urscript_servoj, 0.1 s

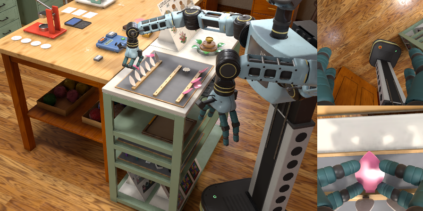R joints 80 59 -97 49 -84 75 -58, 517 -540 896, 0 0 -100, -68 -74 0, 22, tips 19 -20 109, 19 19 109, -19 18 108, -19 -18 108. L joints -14 128 25 99 -53 91 -53, 431 348 1190, 0 0 -100, 24 -97 0, 112, tips 19 66 131, 19 -66 131, -19 -66 131, -19 66 131. Torso joints 736. Base. Camera 855 1163 1918, -22 -78 -59, -97 25 3
servoj([1.4013, 1.0352, -1.6968, 0.8598, -1.4592, 1.3067, -1.0108]) # right
rq_move(204) # right
set_thumb([0.019, -0.020, 0.109]) # right
set_index([0.019, 0.019, 0.109]) # right
set_middle([-0.019, 0.018, 0.108]) # right
set_ring([-0.019, -0.018, 0.108]) # right
servoj([-0.2479, 2.2289, 0.4449, 1.7278, -0.9215, 1.5818, -0.9304]) # left
rq_move(0) # left
set_thumb([0.019, 0.066, 0.131]) # left
set_index([0.019, -0.066, 0.131]) # left
set_middle([-0.019, -0.066, 0.131]) # left
set_ring([-0.019, 0.066, 0.131]) # left
set_torso([0.736])
set_base([0.000, 0.000, 0.0000])

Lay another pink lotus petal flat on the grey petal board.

servoj([1.4718, 1.1115, -1.6892, 0.9701, -1.4811, 1.3887, -0.9130]) # right
rq_move(238) # right
set_thumb([0.019, -0.018, 0.107]) # right
set_index([0.019, 0.014, 0.107]) # right
set_middle([-0.019, 0.015, 0.107]) # right
set_ring([-0.019, -0.015, 0.106]) # right
servoj([-0.2456, 2.2276, 0.4442, 1.7299, -0.9220, 1.5823, -0.9294]) # left
set_base([0.000, 0.000, 0.0001])
